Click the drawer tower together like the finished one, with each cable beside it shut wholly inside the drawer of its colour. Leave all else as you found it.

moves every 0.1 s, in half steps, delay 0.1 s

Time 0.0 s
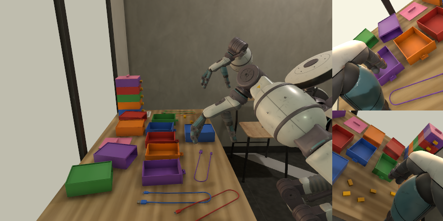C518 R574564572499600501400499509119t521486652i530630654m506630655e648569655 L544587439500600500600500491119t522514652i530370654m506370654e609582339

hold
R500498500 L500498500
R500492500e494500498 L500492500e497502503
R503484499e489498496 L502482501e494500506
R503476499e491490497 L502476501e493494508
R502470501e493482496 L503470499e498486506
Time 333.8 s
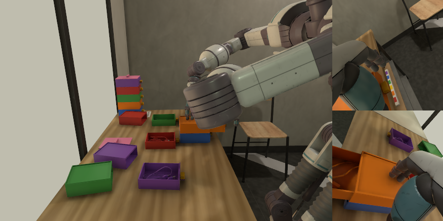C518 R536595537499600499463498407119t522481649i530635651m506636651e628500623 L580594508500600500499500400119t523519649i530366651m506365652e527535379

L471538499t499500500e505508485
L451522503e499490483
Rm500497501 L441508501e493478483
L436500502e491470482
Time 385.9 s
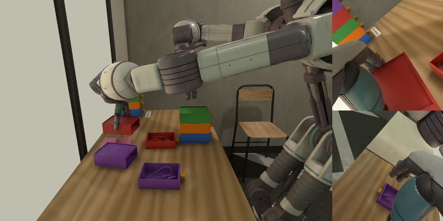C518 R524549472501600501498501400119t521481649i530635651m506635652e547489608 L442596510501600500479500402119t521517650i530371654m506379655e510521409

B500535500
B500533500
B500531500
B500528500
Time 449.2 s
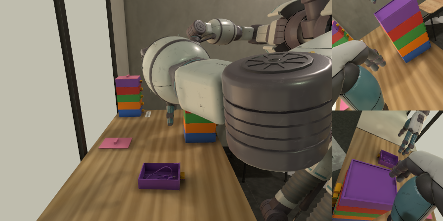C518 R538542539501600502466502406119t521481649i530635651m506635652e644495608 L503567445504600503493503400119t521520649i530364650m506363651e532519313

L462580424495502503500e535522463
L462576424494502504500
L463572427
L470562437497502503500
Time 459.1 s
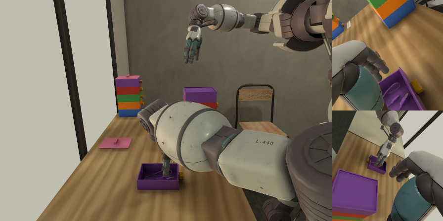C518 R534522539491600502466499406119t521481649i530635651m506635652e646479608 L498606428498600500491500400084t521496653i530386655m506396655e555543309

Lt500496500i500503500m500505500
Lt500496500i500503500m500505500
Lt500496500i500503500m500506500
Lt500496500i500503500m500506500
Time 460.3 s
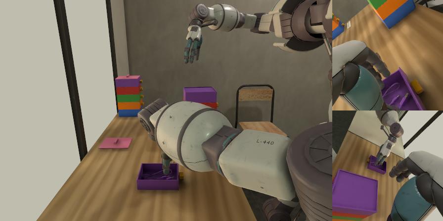C518 R534522539491600502466499406119t521481649i530635651m506635652e647479608 L498606428498600500491500400054t522482653i529397655m506418655e555543309

Lt500495500i500504500m499506500
Lt500495500i500505500m499506500
Lt500495500i500505500m500506500
Lt500495500i500506500m500506500
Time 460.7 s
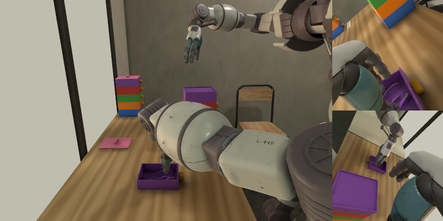C518 R534522539491600502466499406119t521481649i530635651m506635652e647479608 L498606428498600500491500400041t522476653i529403655m505425655e555543309

Lt500495500i500506500m500506500
Lt500495500i501506500m500506500
Lt500494500i501507500m500506500
Lt500494500i500507500
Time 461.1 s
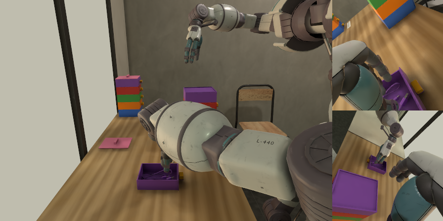C518 R534522539491600502466499406119t521481649i530635651m506635652e647479608 L498606428498600500491500400028t522470654i530410655m506433655e555543309

Lt500494499i500507499m500502499
Lt500494499i500507499
Lt499495500i500506500
hold
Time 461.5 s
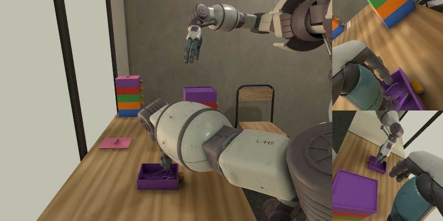C518 R534522539491600502466499406119t521481649i530635651m506635652e647479608 L498606428498600500491500400015t522463653i530419654m506436654e555543309

Lt500496500i500504500
Lt500495500i500506500
Lt500495500
Lt500495500i500505500
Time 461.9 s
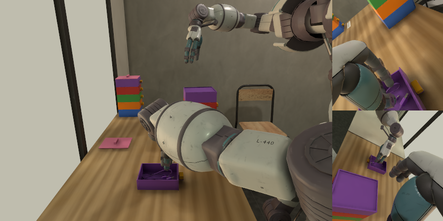C518 R534522539491600502466499406119t521481649i530635651m506635652e647479608 L498606428498600500491500400007t521458653i530425655m506436654e555543309

Lt500495500i500506500
R502506501499500497500 L497496497t500501500i500500499m500491500
R504526501499500496500 L487484487500498500500t500506500i500495500m500488500
R504550501498500493500 L474468477t500510500i500490500m500486500
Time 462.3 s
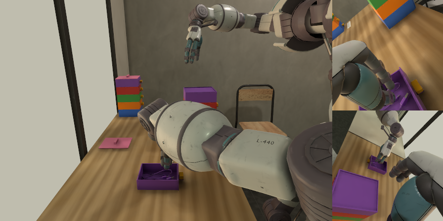C518 R535523539492600501466499406119t521481649i530635651m506635652e646479608 L498605428498600500492500400004t521455653i530429654m506431654e555542309

R506568502499502491500 L464458469499496497500t500512500i500489500m500488500
R506572502499502491500 L460454468499496496500t500512500i500489500m500488500
R508562503499500491500 L463458471t500512500i500489500m500489500
R506546502498500493500 L476470477501498498500t500511500i500489500m500489500
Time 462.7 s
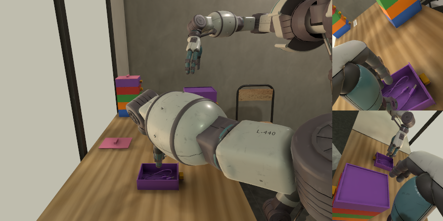C518 R536536539498600501465500406119t521481649i530635651m506635652e646479608 L491597422499600500494500400033t521469653i530416654m506415654e554538307

R504524501 L489486488t500511500i500489500m500489500
Lt500511500i500489500m500489500
Lt500512500i500489500m500489500
L500500500t500512500i500489500m500489500
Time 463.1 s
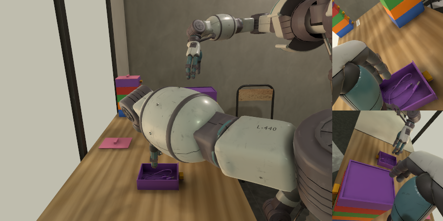C518 R537541539500600500465500406119t521481649i530635651m506635652e645479608 L488594419500600500495500400060t521482653i530402655m506401654e554536306

Lt500512500i500489500m500489500
Lt500511500i500489500m500489500
Lt500511500i500489500m500489500
Lt500511500i500489500m500489500
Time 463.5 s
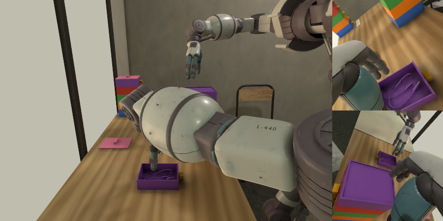C518 R537541539500600500465500406119t521481649i530635651m506635652e645479608 L488594419500600500495500400089t521497653i530387655m505387654e554536306

Lt500511500i500489500m500489500
Lt500510499m500489500
Lt500510497i500490498m500489499
Lt500510496i500490496m500489497
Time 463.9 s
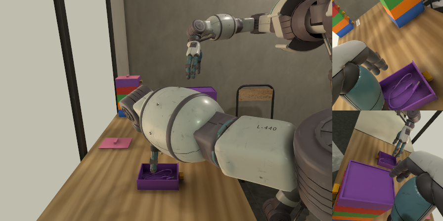C518 R537541539500600500465500406119t521481649i530635651m506635652e645479608 L488594419500600500495500400117t521511653i530374655m505373654e554536306

Lt500508496i500492496
hold
Lt500502499i500495497
Li500494497
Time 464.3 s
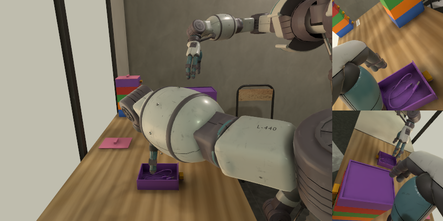C518 R537541539500600500465500406119t521481649i530635651m506635652e645479608 L488594419500600500495500400119t521519649i530369653m505364652e554536306

L508510507i500494497
L520526517i500494497
L533542528
L540548532
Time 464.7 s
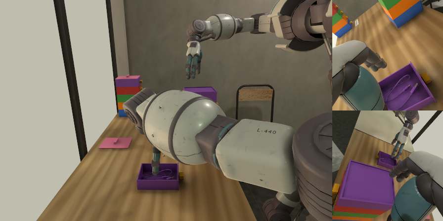C518 R537541539500600500465500406119t521481649i530635651m506635652e645479608 L491597422500600500495500400119t521520649i530368653m505364652e554538307

L539546530
L532538523
L518524515e501506504
L508510507
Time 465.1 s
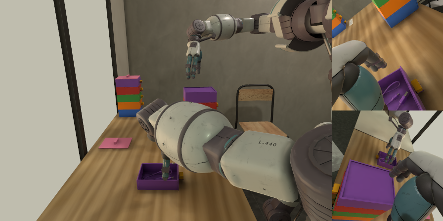C518 R537541539500600500465500406119t521481649i530635651m506635652e645479608 L498606427500600500495500400119t521520649i530368653m505364652e556543309

hold
hold
hold
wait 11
L500514500498500499500
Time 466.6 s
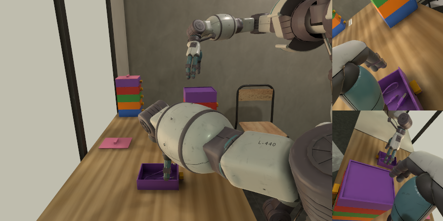C518 R537541539500600500465500406119t521481649i530635651m506635652e645479608 L499607428500600500495500400119t521520649i530368653m505364652e556543309

L500532500
L500544500
L498542499t500499500i500498499m500501500
L500538500t500495503i500506502m500505503
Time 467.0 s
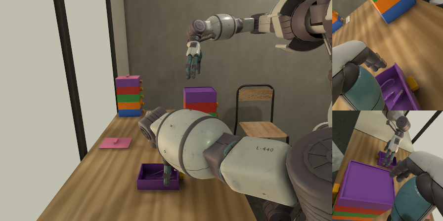C518 R537541539500600500465500406119t521481649i530635651m506635652e645479608 L499613428500600499495500400119t521520649i530368653m505364651e556545310

L501532498i500507502
L501520498t500495502i500501500m500505502
Lt501498501m500506501
Lm500506500
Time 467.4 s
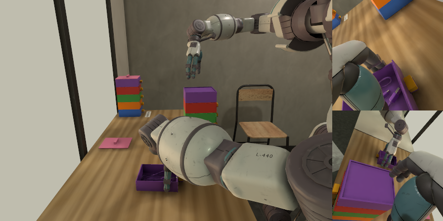C518 R537541539500600500465500406119t521481649i530635651m506635652e645479608 L499618428500600500495500400119t521518650i530375655m505369654e557547311

Lm500505500
Lm500505500
Lm500505500
Lm500505500
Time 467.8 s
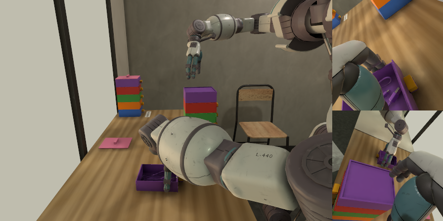C518 R537541539500600500465500406119t521481649i530635651m506635652e645479608 L499618428500600499495499400119t521519650i529375655m505376654e557547311

L500504500m500505500
R498500499 L500502500m500505500
Lm500505500
Lm500505500
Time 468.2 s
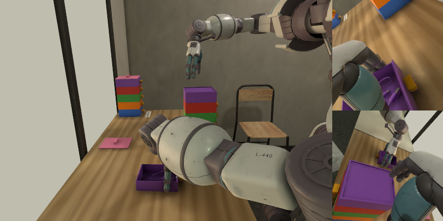C518 R537541539500600500465500406119t521481649i530635651m506635652e645479608 L499618428500600499495499400119t521519650i529375655m506382654e557547311

Lt500491503i501500500m500501500
Lt500488503i500501500m500501500
hold
L500500500t500491503i500501500m500502500
Lt500492503i500503501m500503500
Lt500490503
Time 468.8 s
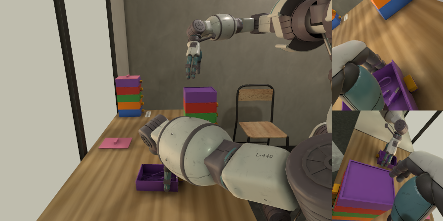C518 R537541539500600500465500406119t521481649i530635651m506635652e645479608 L499618428500600500495500400117t521516651i530375655m506383654e557547311

hold
hold
Lt500490503i500504501m500505500
Lt500489503i500506501m500506500
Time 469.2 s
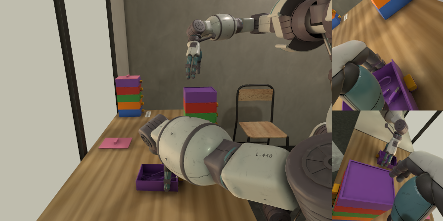C518 R537541539500600500465500406119t521481649i530635651m506635652e645479608 L499618428500600499495499400116t521515651i530375655m506382654e557547311

hold
L500500500t500487503i500505501m500507500
L500498500
Lt499487503i500505501m501509500
hold
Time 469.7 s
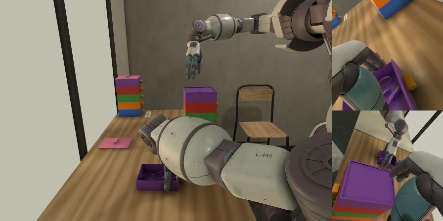C518 R537541539500600500465500406119t521481649i530635651m506635652e645479608 L499618428500600499495499400113t522513652i530377655m505381654e557547311

Lt499486503i500507502m501510500
hold
hold
R512520496 L500482500
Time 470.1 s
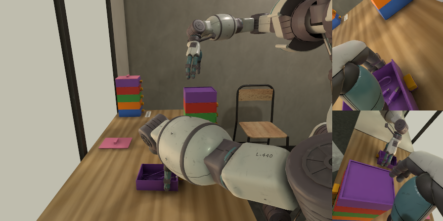C518 R537541539500600500465500406119t521481649i530635651m506635652e645479608 L499618428500600499495499400113t522513652i530377656m506382654e557547311

R521540492500498500500 L502462501
R526546492 L502436501
R519542494499498502500 L508424503
R511534497 L525420513e490468484
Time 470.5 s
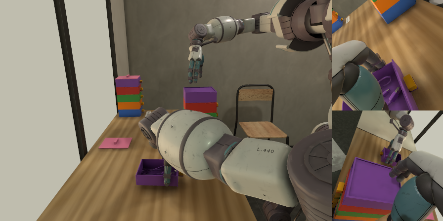C518 R540547538500600500466500406119t521481649i530635651m506635652e647478608 L499611428500600499495499400113t521513652i530377656m506382654e557545310

R504530499 L553430526e494474487
R500528500 L573442539501500496500e496488494
R500526500 L590456547499500496500
R502518501 L597464549499500496500
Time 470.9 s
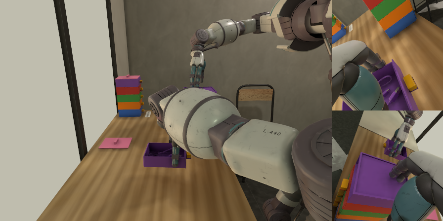C518 R541554538499600500466500406119t521481649i530635651m506635652e647478608 L508595433500600500495500400113t521513652i530377656m506382654e555540307

R502510501503500499500 L596462549499500496500
L596462547
Rm500500501 L596462549501502496500
L597462549502502494500
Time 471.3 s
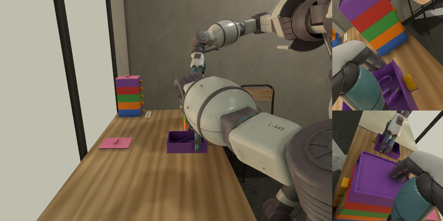C518 R541555538498600499466498406119t521481649i530635651m506636651e647478607 L529588443502600499495499400113t521513652i530377656m506382654e555542309

L596462549e480514534
Rm500500502 L596462549499502496500e476514541
L595462550499502496500
L595462550499500496500
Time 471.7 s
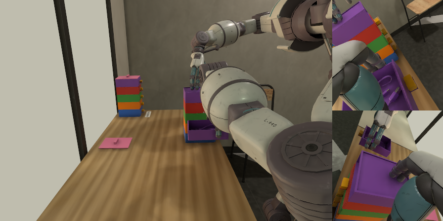C518 R541555538498600498466498406119t521481649i530635651m506636651e647478607 L550580453505600499494499400113t521513652i530377656m506382654e551545316

L595464550499500496500
L594462554501502496500
L589462561501502496500
L582466569499500496500
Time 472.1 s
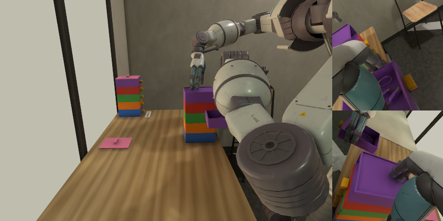C518 R541555538498600498466498406119t521481649i530635651m506636652e648478607 L570572464507600499494499400113t521513652i530377656m506382654e545551331

L575466578499500496500
L566468587t499487503i499508502
L555472596501502496500
Rm499500501 L537478605
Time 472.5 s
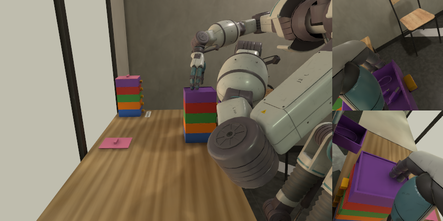C518 R541555538498600498466498406119t521481649i530635651m506636652e648478607 L586565479510600499494499400113t521513652i530376656m506382654e538557357

L520482610
L510486611
L502490608
L498492594e490474587
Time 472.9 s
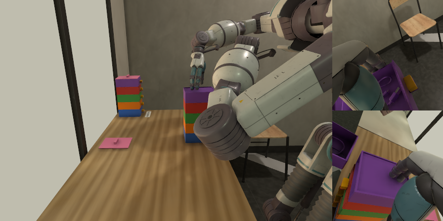C518 R541555538498600498466498406119t521481649i530635651m506636652e647478607 L592561502511599498493499400114t521514651i530377656m506383655e535557386

L496492575503500499500e472448560
Rm500499500 L487496546e466444527
L479502520e475460500
L482504504t500486504m500507500e489482490
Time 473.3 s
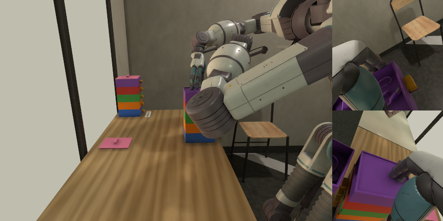C518 R541555538498600498466497406119t521481649i530635651m506636652e648478607 L592560518512599498493499400114t521514651i530377656m506383655e530548400

hold
Rm500499501
L498500499
Rm500499502 L497500501500498500500
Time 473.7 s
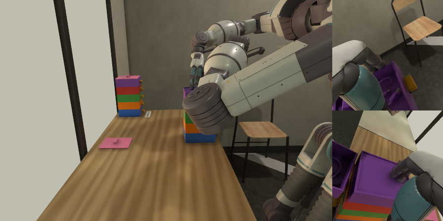C518 R541555538498600498466498406119t521481649i530635651m506635651e647478607 L590560519512599499493500400116t521517651i530377656m506383655e529546399

hold
R500506500 L495498503499498502500
R500504500 L492498506499494502500e488478504
L487498508499494502500e482466503
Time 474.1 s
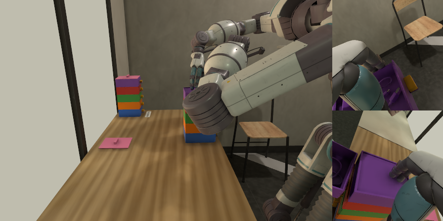C518 R541555538498600498466498406119t521481649i530635651m506635652e647478607 L589560519512599499494500400116t521517651i530377656m506383655e529546399

R500504500 L484500505e480464498
L487500500e485474493
L493498496
Rm500499500 L497494495
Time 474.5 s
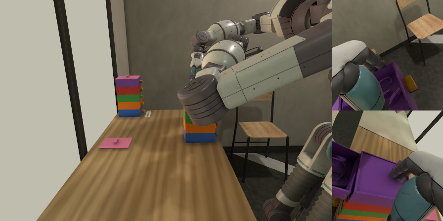C518 R541555538499600499466498406119t521481649i530635651m506635652e647478607 L587560520511599499497499400116t521517651i529377656m506383655e525539399

L497496495
L495498496499498502500
L491502501499496504500
L489506503500496506500
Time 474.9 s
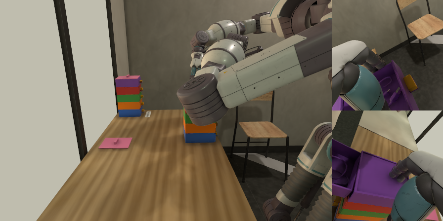C518 R541555538499600499466499406119t521481649i530635651m506636652e647478607 L586559519510599499497499400116t521517651i529377656m506383655e525539398

L488506504500496506500t501484504
L486506504500496506500
L483508507499496508500
L481512506501494511500
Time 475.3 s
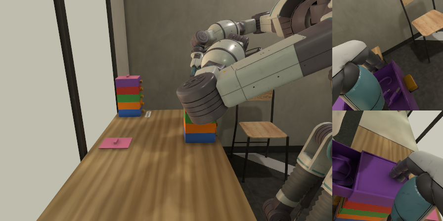C518 R541555538499600499466499406119t521481649i530635651m506636652e647478607 L584560520507600499500499400115t521515651i529377656m506383655e524538398

L480512508501494511500
L484508505499496508500
L491504503498498506500
hold
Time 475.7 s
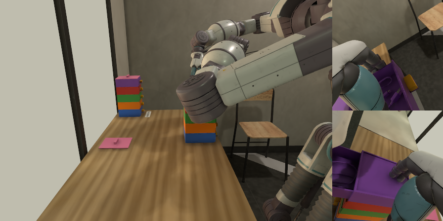C518 R541555537499600499466499406119t521481649i530635651m506636652e647478608 L579562521500600500504500400114t522515651i529377656m506383655e524537399

hold
hold
L477500501
L451500501t499489503i500506501m500505500
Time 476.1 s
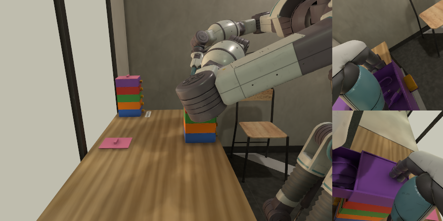C518 R541555538499600499466499406119t521481649i530635651m506636652e647478607 L579563521499600499504499400114t522515651i529377656m506383655e524537399

L439500499t500496501i500502500m500502500
L446500499t500500499i500501500m500499500
L466500499t500499500i500499500
L487500500t501499500m500498500
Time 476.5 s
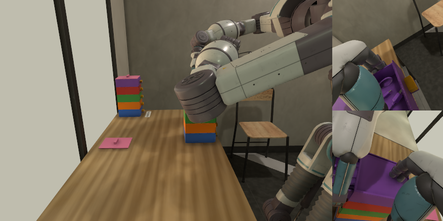C518 R541555537499600499466499406119t521481649i530635651m506636652e647478608 L569563521499600499504499400116t521518650i530377656m506384655e523535394

Lt501500500i500497499m500498500
L500496500t500502498i500495498m500496500
L500476500t500508496i500488495m500491500
Rm500498501 L502456501t500507495i500483492m500488499
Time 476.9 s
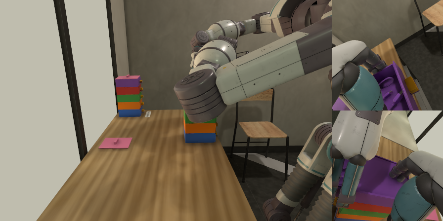C518 R541555538499600499466499406119t521481649i530635651m506636651e647478607 L567562521499600499504499400119t522518650i530377656m506381655e522535393

L510446495t502503498i500489495m500488497e486468510
L524448485t502499501i500495497m500491497e489470507
L545468471501502498500t499497502e496488501
L563488462501504498500t499497502
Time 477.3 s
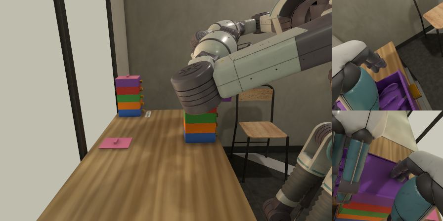C518 R541555538499600499466499406119t521481649i530635651m506636652e647478607 L570552520499600499504499400119t523524646i529369653m506367653e520529395

L570502456t501497502
L566508459t502498501
L547530471498502499500t499498501i501495497
L522548484
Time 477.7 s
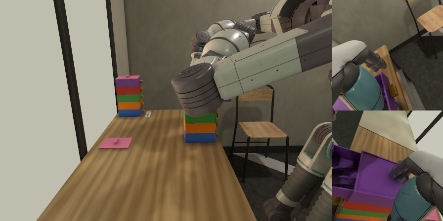C518 R541555537499600499466499406119t521481649i530635651m506635652e647478607 L583551511499600500502500400119t524520649i529370653m506365652e521532394

L491548495
L471538499i500495497
L452522499i500495497
L441510499i500495497
